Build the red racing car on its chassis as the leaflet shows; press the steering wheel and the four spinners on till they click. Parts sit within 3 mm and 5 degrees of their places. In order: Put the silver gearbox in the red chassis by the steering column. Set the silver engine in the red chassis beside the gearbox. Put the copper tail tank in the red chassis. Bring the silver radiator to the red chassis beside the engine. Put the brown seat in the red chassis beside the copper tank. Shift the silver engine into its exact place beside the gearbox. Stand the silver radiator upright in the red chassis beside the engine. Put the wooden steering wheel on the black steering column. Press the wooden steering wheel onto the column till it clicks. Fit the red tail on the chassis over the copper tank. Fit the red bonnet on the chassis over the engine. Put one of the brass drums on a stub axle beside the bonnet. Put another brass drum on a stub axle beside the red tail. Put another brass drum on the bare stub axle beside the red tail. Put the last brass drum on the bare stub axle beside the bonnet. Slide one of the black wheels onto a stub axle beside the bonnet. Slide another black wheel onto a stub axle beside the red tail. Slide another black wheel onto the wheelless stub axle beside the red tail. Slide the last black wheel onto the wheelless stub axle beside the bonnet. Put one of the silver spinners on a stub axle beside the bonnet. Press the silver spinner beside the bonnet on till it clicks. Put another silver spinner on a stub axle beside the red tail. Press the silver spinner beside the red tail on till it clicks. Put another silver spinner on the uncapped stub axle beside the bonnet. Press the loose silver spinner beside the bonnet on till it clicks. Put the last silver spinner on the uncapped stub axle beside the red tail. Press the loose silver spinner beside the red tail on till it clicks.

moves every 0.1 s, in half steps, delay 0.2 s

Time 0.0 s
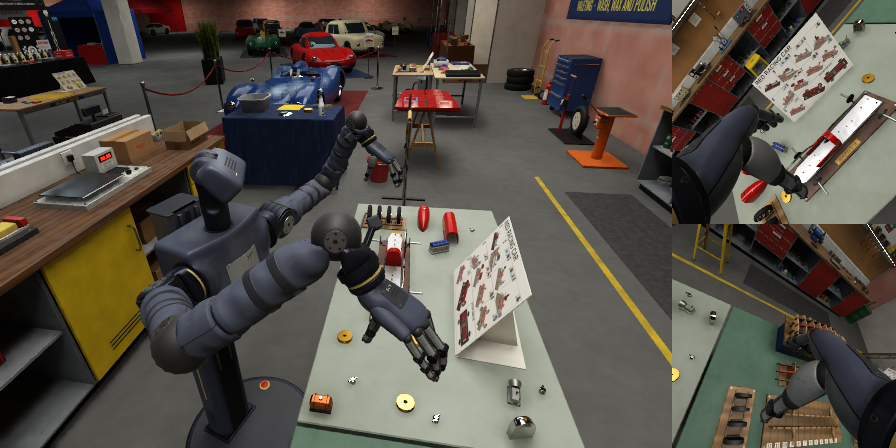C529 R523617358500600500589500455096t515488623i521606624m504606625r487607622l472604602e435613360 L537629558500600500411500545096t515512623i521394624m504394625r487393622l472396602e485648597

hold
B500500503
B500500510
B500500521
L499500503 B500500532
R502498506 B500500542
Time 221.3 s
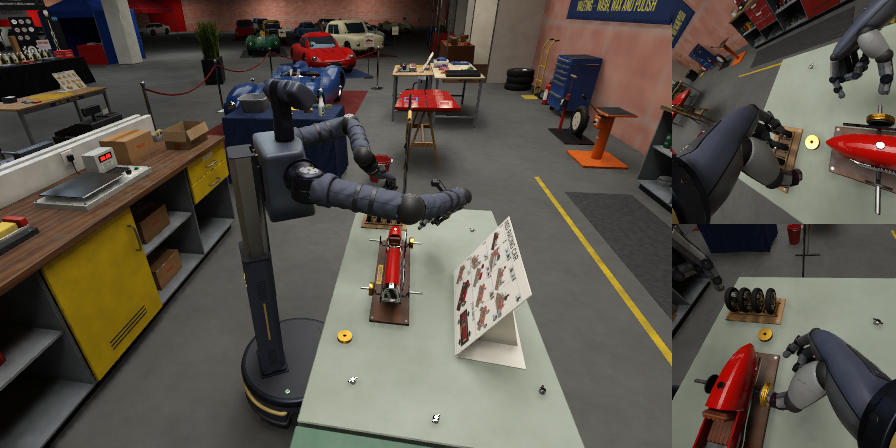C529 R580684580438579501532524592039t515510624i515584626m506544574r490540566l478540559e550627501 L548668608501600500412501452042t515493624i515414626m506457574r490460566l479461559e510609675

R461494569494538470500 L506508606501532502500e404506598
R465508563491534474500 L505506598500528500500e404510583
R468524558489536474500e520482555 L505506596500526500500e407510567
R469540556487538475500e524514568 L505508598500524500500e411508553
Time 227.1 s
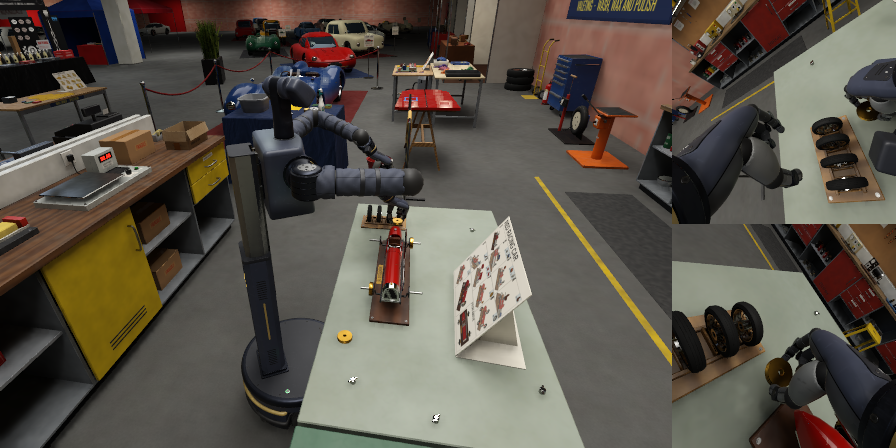C529 R563700616500600500594500534025t515520624i515574625m506545563r490543556l478542551e556621535 L550667655500600500400500493042t515493624i515414626m506457574r490460566l479461559e470609712

R500464500e500464500 L500464500e500464500
R500472500e499468503 L500472500e500468500
R500486500e499480504 L500486500e502478499
hold
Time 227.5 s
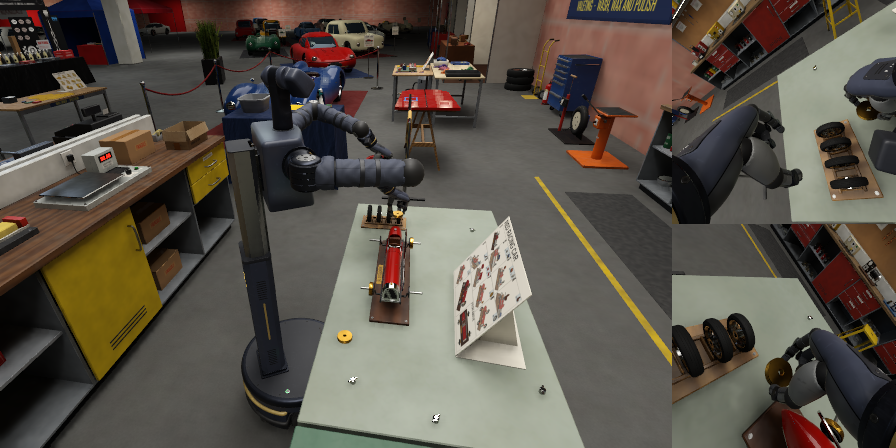C529 R563691616500600500594500534025t515520624i515574625m506545563r490543556l478542551e556613534 L550658655500600500400500493042t515493624i515414626m506457574r490460566l479461559e470601713

hold
hold
hold
R497500499491490493500
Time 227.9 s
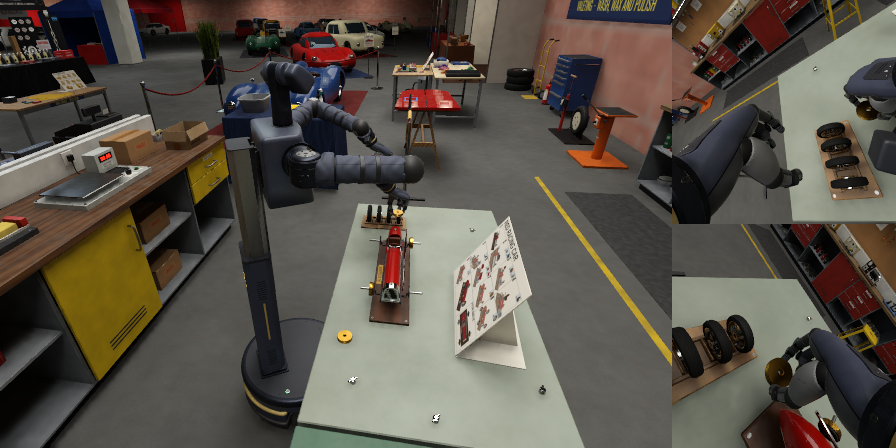C529 R563691616500600500594500534025t515520624i515574625m506545563r490543556l478542551e556610535 L550658655500600500400500493042t515493624i515414626m506457574r490460566l479461559e470598712

R493502498483480487500
R487506500476472481500
R484510502472466476500
R478514504469462473500e495516534
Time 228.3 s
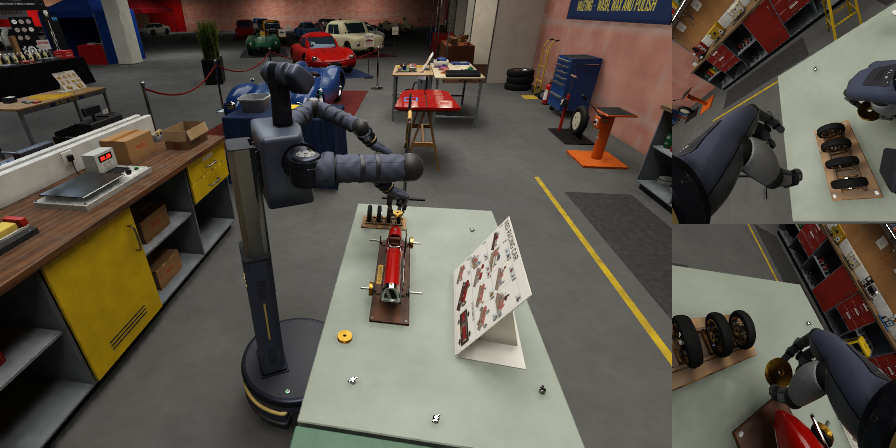C529 R562691615507599491590497544025t515520624i515574625m506545563r490543556l478542551e556609537 L550657655500600500400500493042t515493624i515414626m506457574r490460566l479461559e470598712

R474516505469460473500e494544524
R469516509473460472500e492556518
R462512512475460471500e489560517
R453508512476460468500e486558520
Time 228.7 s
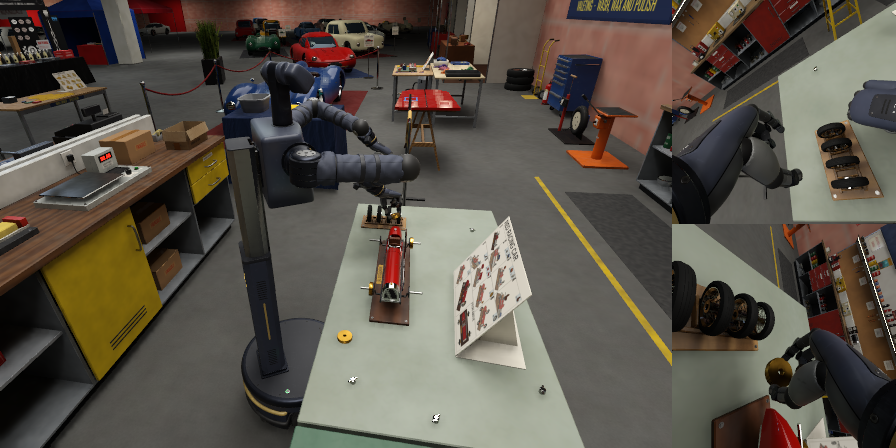C529 R558694616533591475572493569025t515520624i515574625m506545563r490543556l478542551e555613544 L550657655500600500400500493042t515493624i515414626m506457574r490460566l479461559e470598712

R448506514477460466500e483562519
R442500510479462465500e479566514
R436496500480462462500e478562510
R438498480479466459500e476560504
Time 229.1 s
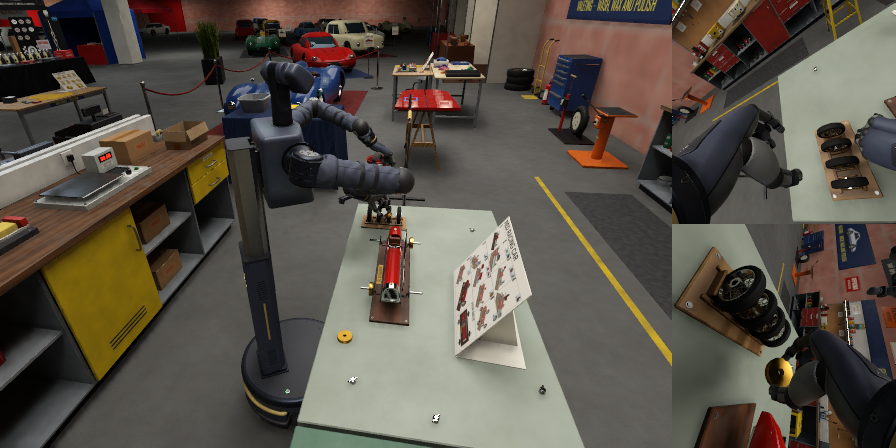C529 R549695619562574474546493589025t515520624i515574625m506545563r490543556l478542551e552626548 L550658655500600500400500493042t515493624i515414626m506457574r490460566l479461559e470598712

R440502462474472458500e473564497
R443510442469478460500e470568487
R448520425463484462500e470570475
R452530415457488464500e466570465
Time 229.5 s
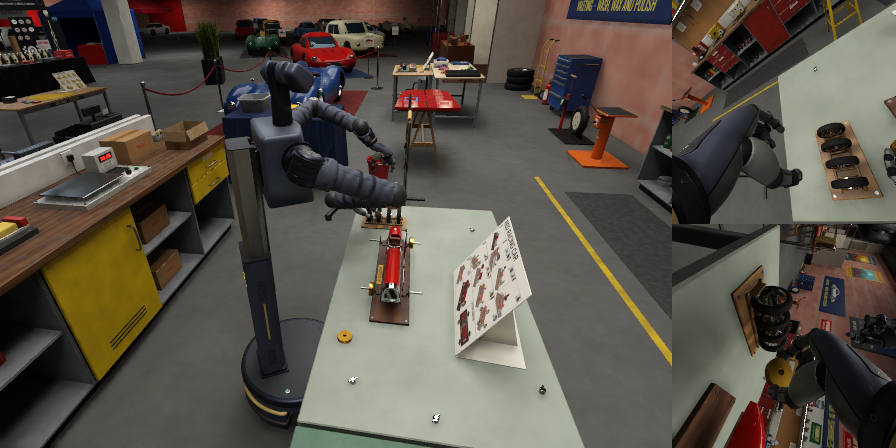C529 R536694613586548481521500598025t516520624i515574625m506545563r490543556l478542551e547640549 L550657655500600500400500493042t515493624i515414626m506457574r490460566l479461559e470598712

R452534409452490468500e456578443
R454536408452490473500e444584416
R460534412453490476500e443572406
R481524428461492480500e459540421
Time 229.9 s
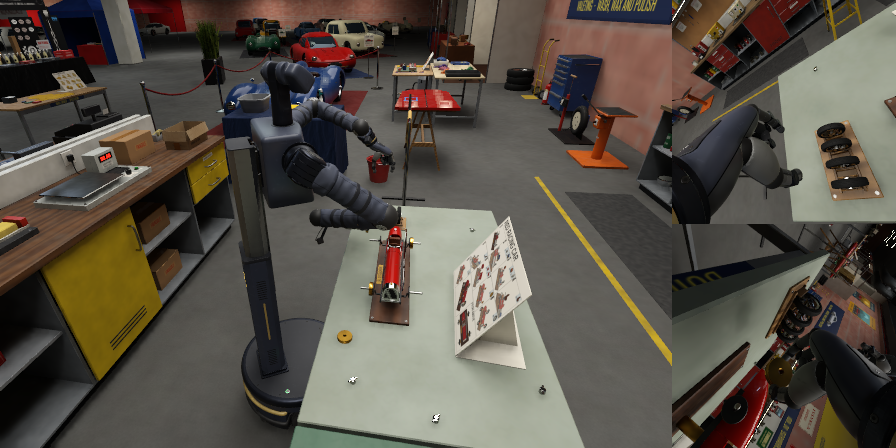C529 R526699594596518479515528595025t516520624i515574625m506545563r490543556l478542551e539656540 L550657655500600500400500493042t515493624i515414626m506457574r490460566l479461559e470598712

R501516449474494486500e480514444
R506508475487498494500e494502470
hold
hold
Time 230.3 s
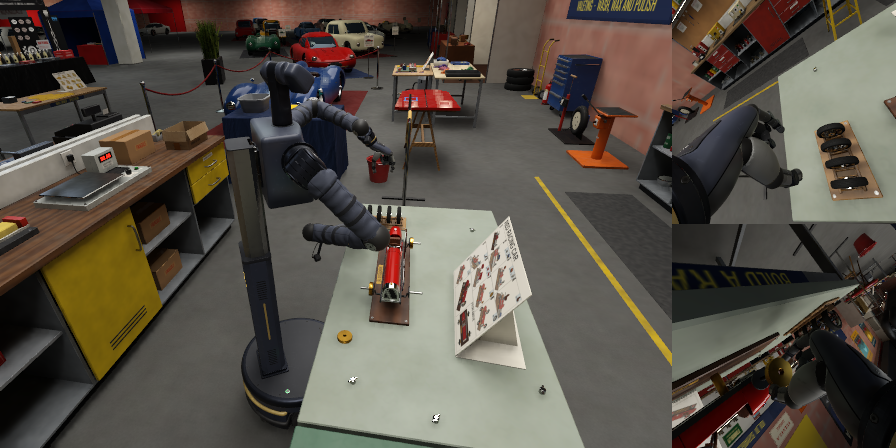C529 R522703580598500482515549586025t516520624i515574625m506545563r490543556l478542551e530666523 L550657655500600500400500493042t515493624i515414626m506457574r490460566l479461559e470598712

hold
R508500497499500498500e500498489
R516500496499498496500e501496480
R516500496e501498478
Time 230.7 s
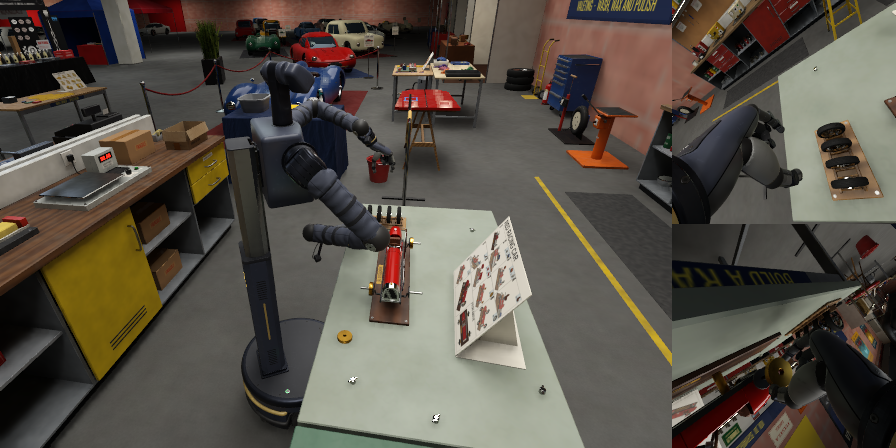C529 R523703580598500482515549586025t516520624i515575625m506545563r490543556l478542551e530666522 L550657655500600500400500493042t515493624i515414626m506457574r490460566l479461559e470598712

R514500497e497500480
R512500498e495500481
R512498498e495498481
R519498495e496496472
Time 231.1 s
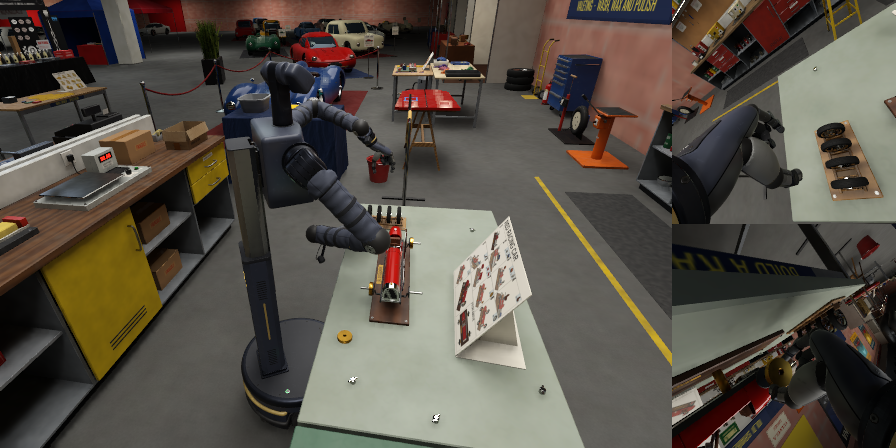C529 R526703580599498483516550585025t516520624i515575625m506545563r490543556l478542551e529666518 L550657655500600500400500493042t515493624i515414626m506457574r490460566l479461559e470598712

R528500494e493494464
R531500493e492494460
R530500494e491496463
R524500496e494496470
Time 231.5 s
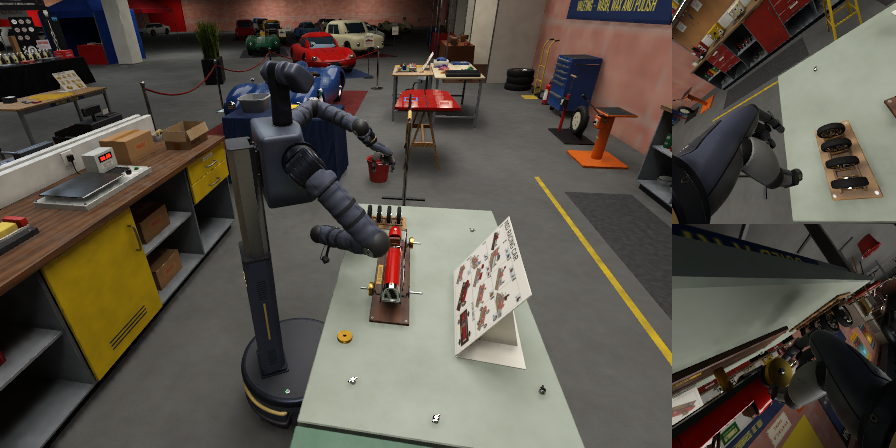C529 R531703579599498483516550585025t516520624i515575625m506545563r490543556l478542551e528665512 L550657655500600500400500493042t515493624i515414626m506457574r490460566l479461559e470598712

R516500498e495496481
R508500499e496498489
hold
hold
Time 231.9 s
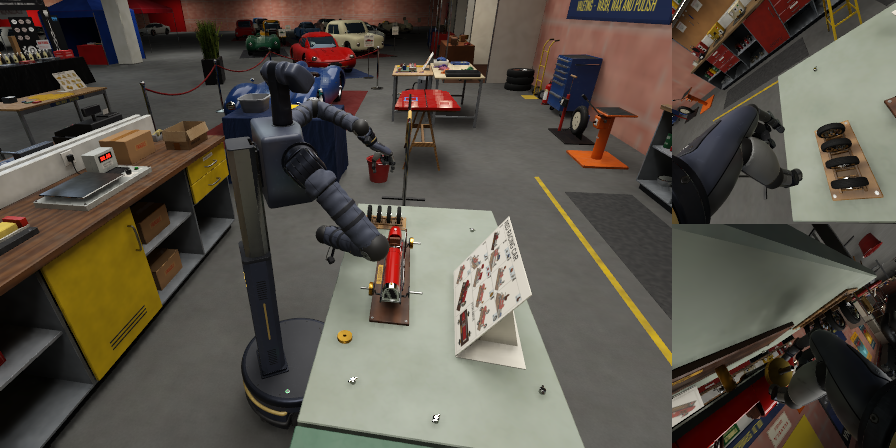C529 R536703578599498483515550585025t516520624i515575625m506545563r490543556l478542551e527664505 L550657655500600500400500493042t515493624i515414626m506457574r490460566l479461559e470598712

Rt500511498i501489498
Rt500504500i500496500
Rt500499500i500501500
Rt500498500i500502500
Rt500497500i500503500
Rt500496500i500504500
Rt500494500i500505500m500499505r500498504l500498504
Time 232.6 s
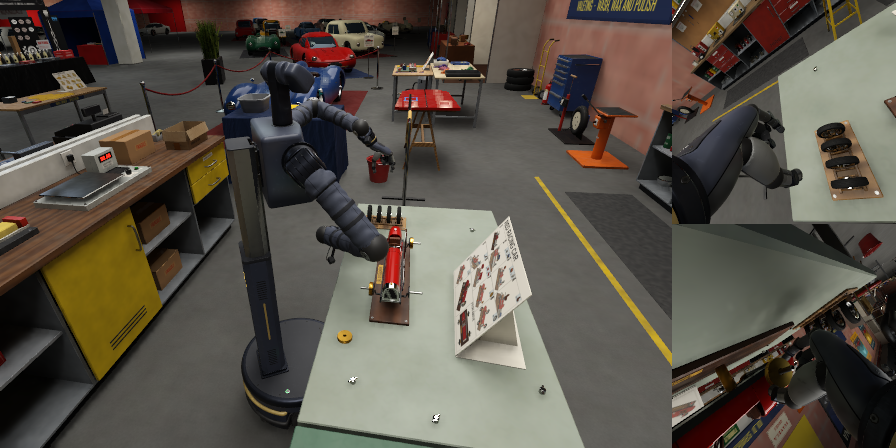C529 R536703578599498483515550585028t516518624i515577625m506545563r490543556l478542551e526664505 L550657655500600500400500493042t515493624i515414626m506457574r490460566l479461559e470598712

Ri500503500m500498507l500499503
Rm500498507r500498507l501498506
Rm500499507r500500504l500500503
Rr500500502l500500503
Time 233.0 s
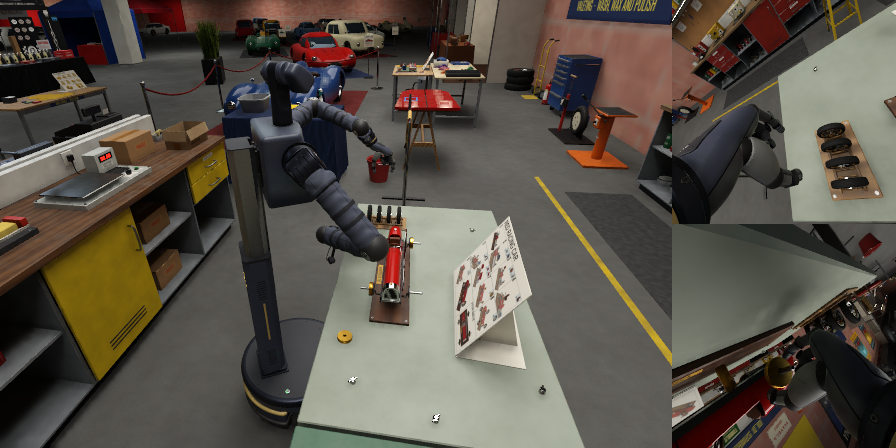C529 R536703578599498483515550585035t516513624i515581625m506544567r490542559l478540553e526664505 L550657655500600500400500493042t515493624i515414626m506457574r490460566l479461559e470598712

R490500501m500500502r500500502l500500502
R480500503m500501503
R472500504r500500502e480520503
R462500507m500500501r500500502l501500501e463530496
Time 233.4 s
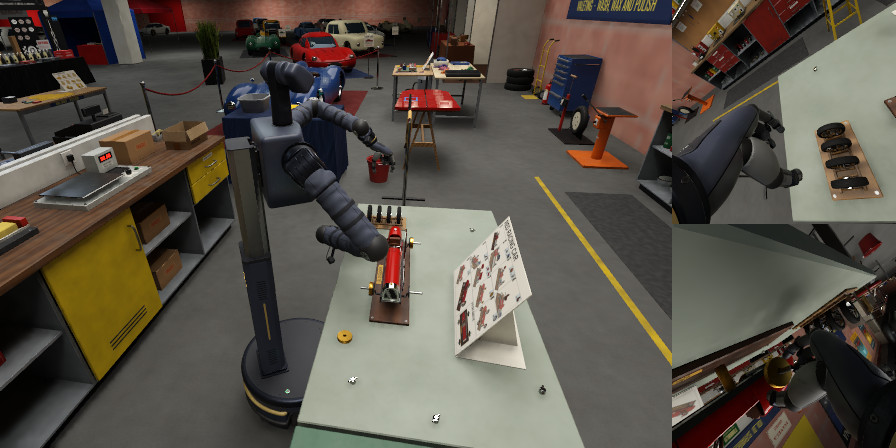C529 R535703578599499483515550585035t516512624i515581626m506543573r490541563l478540557e526664505 L550657655500600500400500493042t515493624i515414626m506457574r490460566l479461559e470598712

R446500509t499500500e446538496
R438500510e437540497
R460500506r500499501l500499501e457526498
R486500503
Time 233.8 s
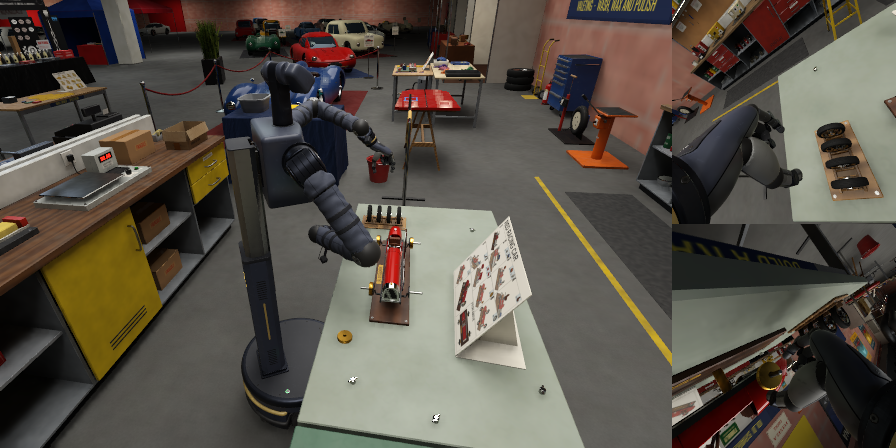C529 R526703580599499483515550585036t515512624i515581626m506543574r490541565l479540559e518671505 L550657655500600500400500493042t515493624i515414626m506457574r490460566l479461559e470598712

hold
hold
R525480504503504501500t500497500i500503500
R550458510505512502500
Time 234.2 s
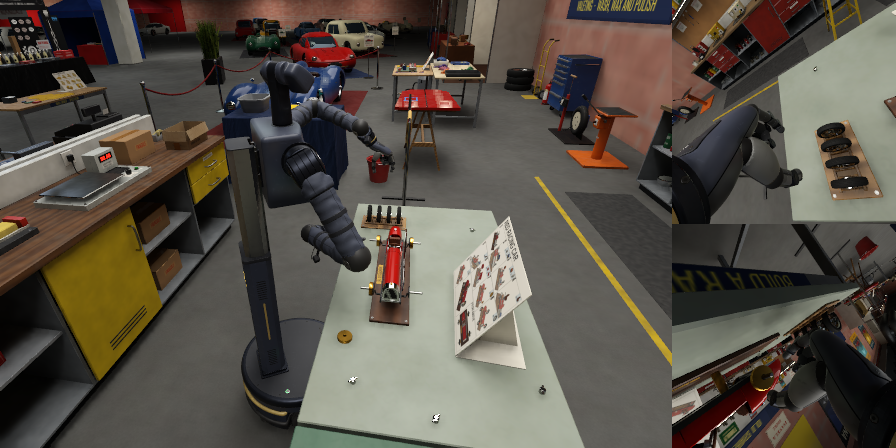C529 R521703580599498483515550585036t515512624i515581626m506543574r490540566l479539560e513674505 L550657655500600500400500493042t515493624i515414626m506457574r490460566l479461559e470598712

R573442514508518506500i500503500
R589430517511520507500e541478515
R598422514514524510500e547474517
R600420511519526512500e542474517
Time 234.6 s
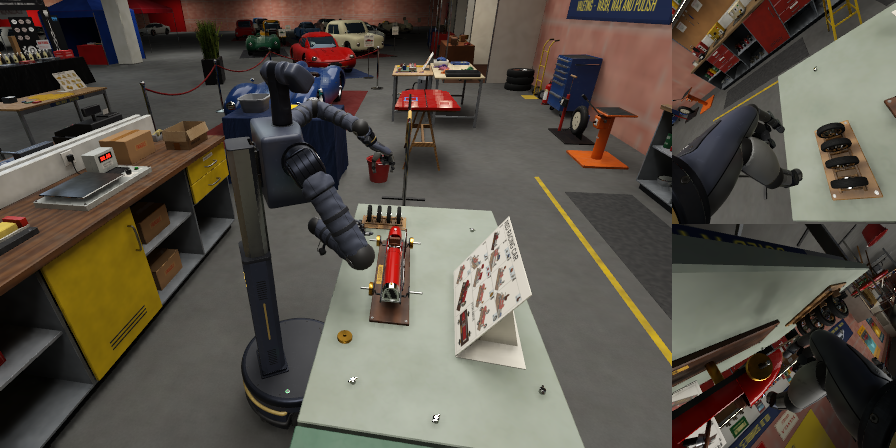C529 R531695582597501475521547586039t515509624i515584626m506543574r490540566l479539560e516672506 L550657655500600500400500493042t515493624i515414626m506457574r490460566l479461559e470598712

R598418505524526515500e539474514
R595416498530528519500e536472511
R586416486535528521500e531472504
R579422476540528524500e525474498
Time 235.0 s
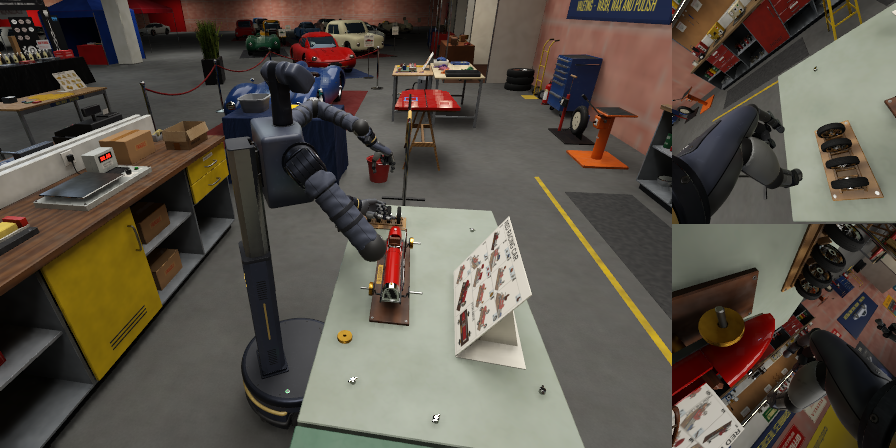C529 R553678584590515458534537586040t515509624i515585626m506543574r490540566l479539560e526666509 L550657655500600500400500493042t515493624i515414626m506457574r490460566l479461559e470598712

R567432467541528526500
R555440457543528525500
R546452443542528523500
R537460431542526523500
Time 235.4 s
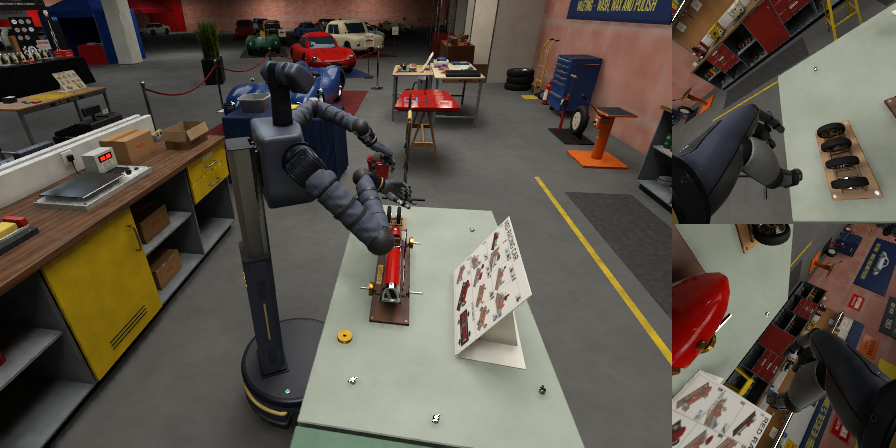C529 R570663579573545449548520586040t515509624i515585626m506543574r490540566l479539560e532661509 L550657655500600500400500493042t515493624i515414626m506457574r490460566l479461559e470598712

R529468420544526522500
R520480408542528523500
R511492394540530524500
R502500382540530524500
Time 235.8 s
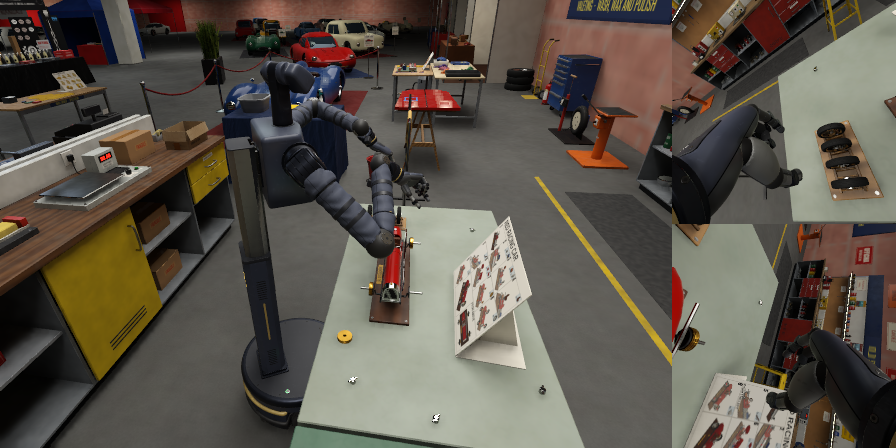C529 R578655564552573456563502578040t515509624i515585626m506543574r490540566l479539560e529658499 L550657655500600500400500493042t515493624i515414626m506457574r490460566l479461559e470598713

R490512376533528522500
R481522377529526521500
R473530382526524520500e391506439
R466538387522522520500e386524467
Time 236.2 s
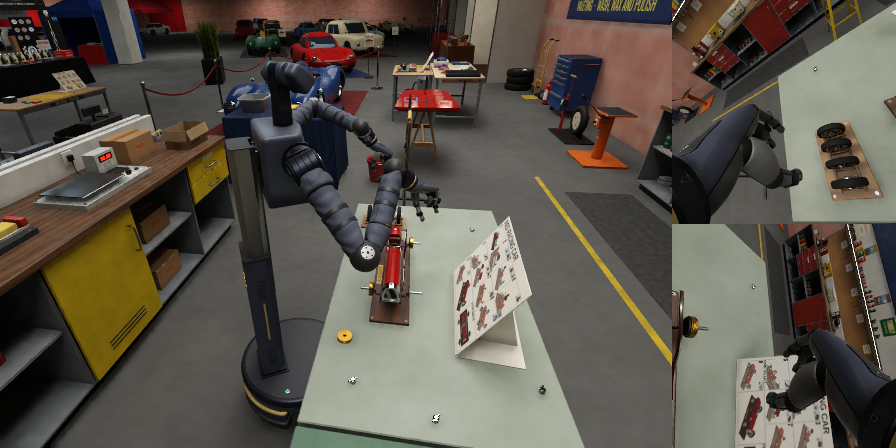C529 R577656540529591471579494561040t515509624i515585626m506543574r490540566l479539560e515656480 L550657655500600500400500493042t515493624i515414626m506457574r490460566l479461559e470598713

R459546392520518520500e387532487
R453550394518516519500e393532502
R446556398518516519500e397532514
R440558403517516517500e403526520
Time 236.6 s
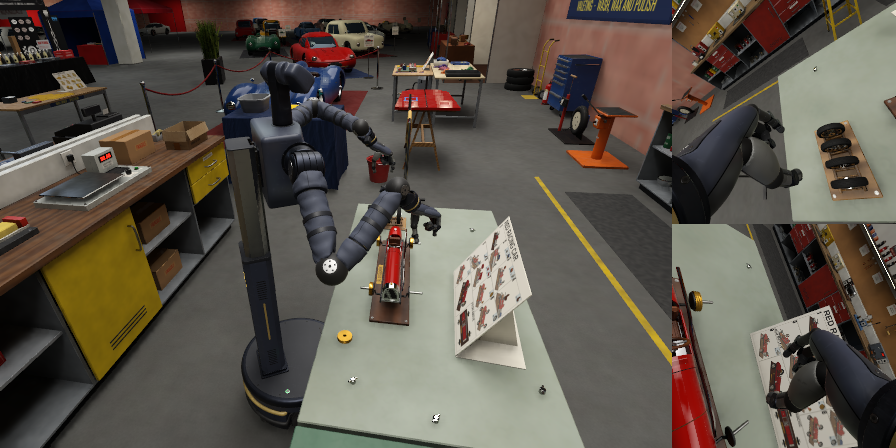C529 R569664515510599487588497547040t515509624i515585626m506543574r490540566l479539560e490660470 L550657655500600500400500493042t515493624i515414626m506457574r490460566l479461559e470598713

R433558407517514517500e407522525
R427560414516512515500
R422560420517512513500
R417558423519514510500
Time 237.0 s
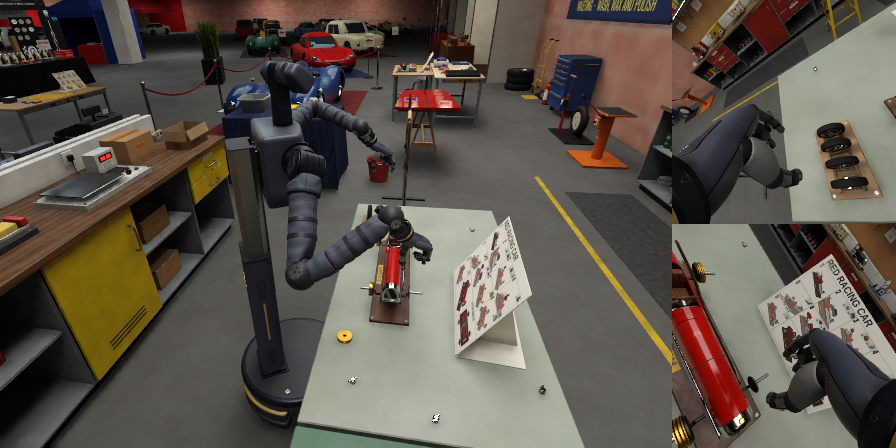C529 R555676494497600501593503537040t515509624i515585626m506543574r490540566l479539560e467666474 L550657655500600500400500493042t515493624i515414626m506457574r490460566l479461559e470598713

R412554425518514508500
R407552429517514507500
R402550435516514503500
R399546438515516501500
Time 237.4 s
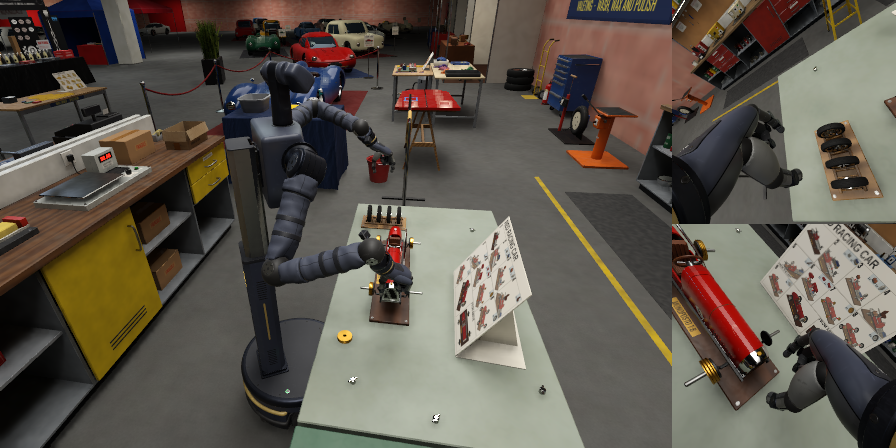C529 R537689477490598516596505528040t515509624i515585626m506543574r490540566l479539560e449668482 L550657655500600500400500493042t515493624i515414626m506457574r490460566l479461559e470598712

R399542443515518499500e447498542
R401538450512516498500
R419536463508514497500
R441530477505510496500
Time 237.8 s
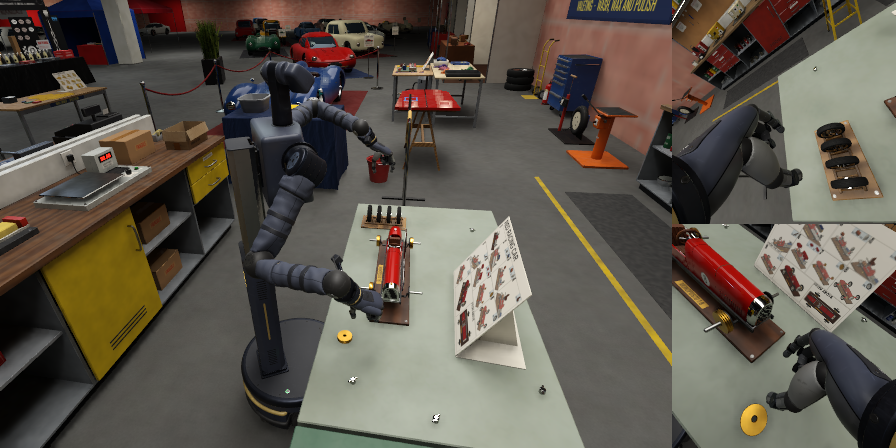C529 R515699464493595529599503516040t515509624i515585626m506543574r490540566l479539560e435667491 L550657655500600500400500493042t515493624i515414626m506457574r490460566l479461559e470598712

R469518490
R491506499500502500500
hold
hold
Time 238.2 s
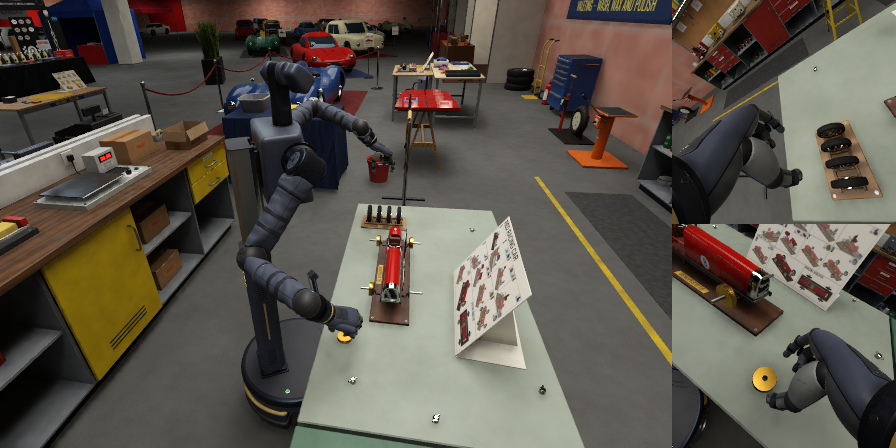C529 R501705458498594534600499508040t515509624i515585626m506543574r490540566l479539560e429666497 L550657655500600500400500493042t515493624i515414626m506457574r490460566l479461559e470598712

hold
hold
R500522506
R499544515501498502500
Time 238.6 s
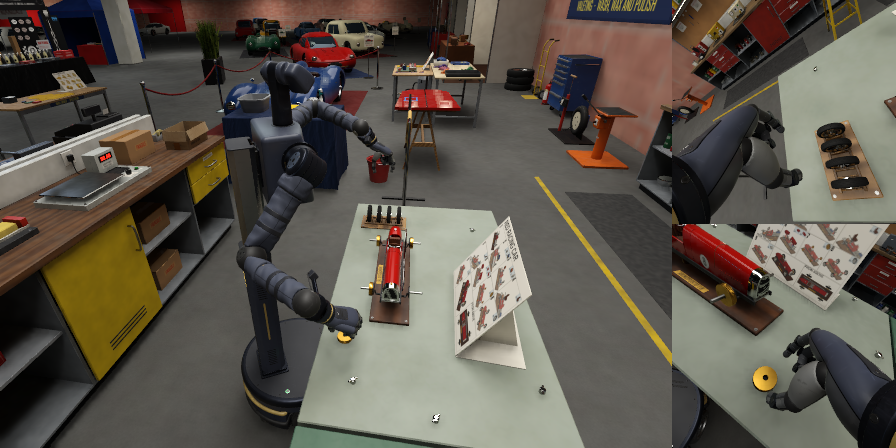C529 R501705458498594534600499508040t515509624i515585626m506543574r490540566l479539560e429666497 L550657655500600500400500493042t515493624i515414626m506457574r490460566l479461559e470598712

R500546517
R499540515
R498534513
R499524509
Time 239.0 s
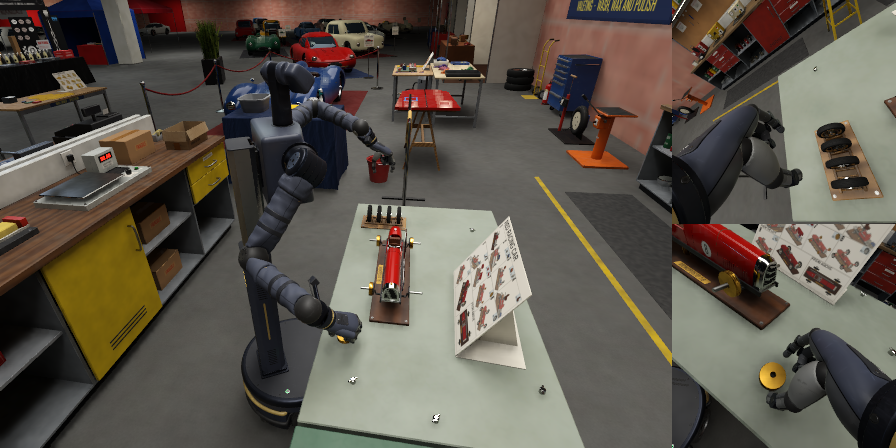C529 R501713461497594534600500509040t515509624i515585626m506543574r490540566l479539560e429668499 L550657655500600500400500493042t515493624i515414626m506457574r490460566l479461559e470598712

R499512504
hold
hold
Rt500505500i500496500
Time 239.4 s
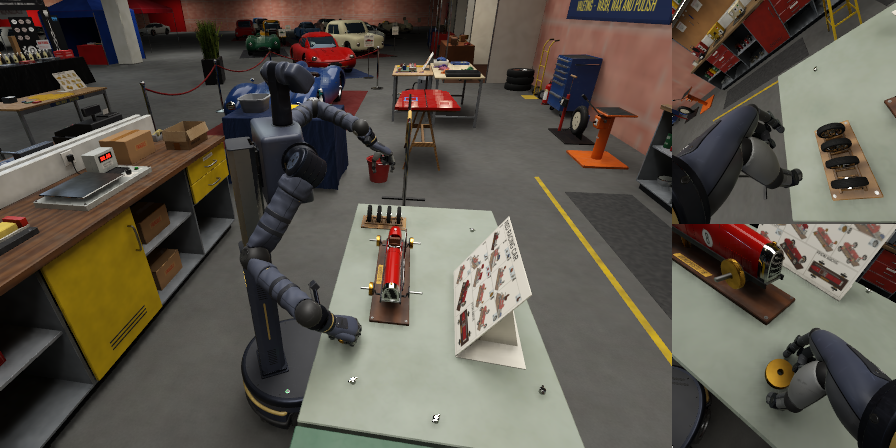C529 R501718463497594534600500509040t515509624i515585626m506543574r490540566l479539560e430670502 L550657655500600500400500493042t515493624i515414626m506457574r490460566l479461559e470598712

hold
Ri500496500
Rt500504500i500495500
R500502500t500504500i500495500
Ri500495500
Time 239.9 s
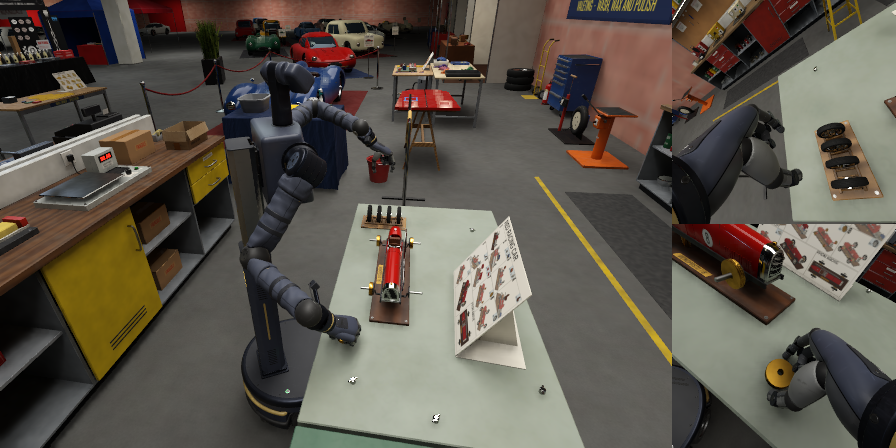C529 R501718463497594534600500509034t515512624i515581626m506543574r490540566l479539560e430669502 L550657655500600500400500493042t515493624i515414626m506457574r490460566l479461559e470598712

Rt500504500i500495500
Rt500504500i500495500
Rt500504500i500494500
Rt500505500i500494500
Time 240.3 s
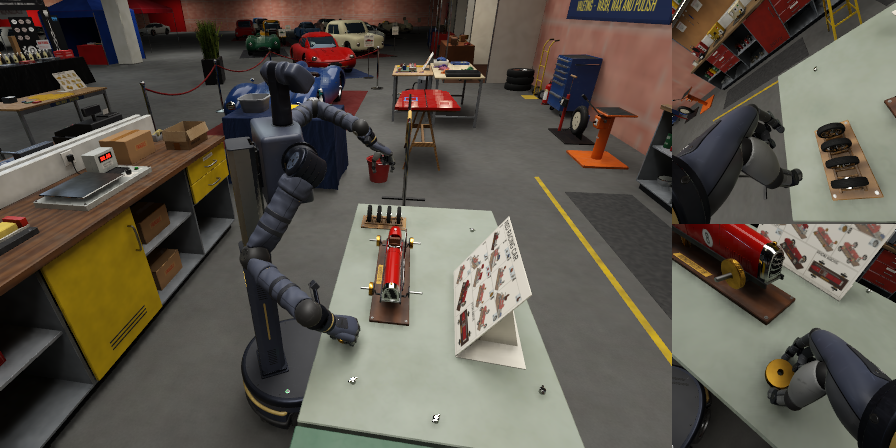C529 R501718463497594534600500509029t515515624i515575626m506543574r490540566l479539560e430669502 L550657655500600500400500493042t515493624i515414626m506457574r490460566l479461559e470598712

Rt500501500i500498500
Rt500506499i501493498m500500499r500500499l500500499
Rt500512498i501488497m500500497r500500497l501500497
Rt501515497i502485496
Rm500500497r500500497l501501497
Rt501515497i502486497m500500497r500500497l501501497
